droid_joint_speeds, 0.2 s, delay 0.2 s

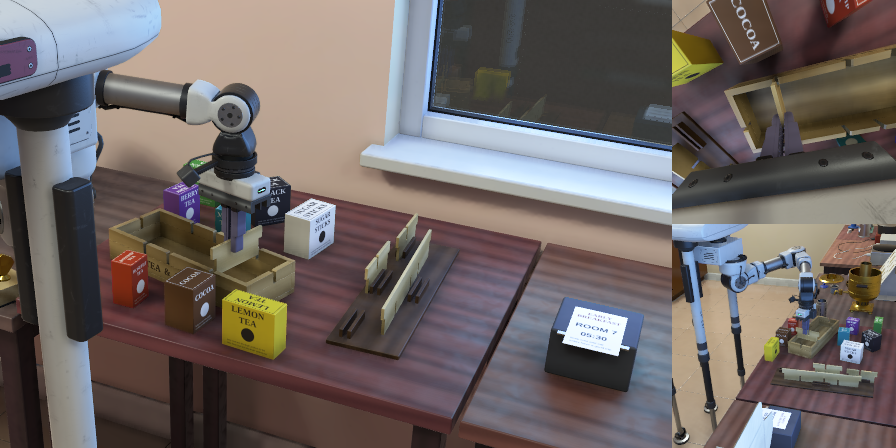R joints -62 98 89 129 82 86 119, 610 -21 92, -1 0 -100, 12 99 0, 4. Torso joints 565. Base. Camera -507 -817 750, 80 44 -41, 50 -86 5

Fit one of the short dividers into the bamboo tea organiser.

[0.01, -0.03, 0.07, 0.01, 0.07, -0.03, -0.01, 1.00, 0.000, 0.000, 0.000, 0.00]
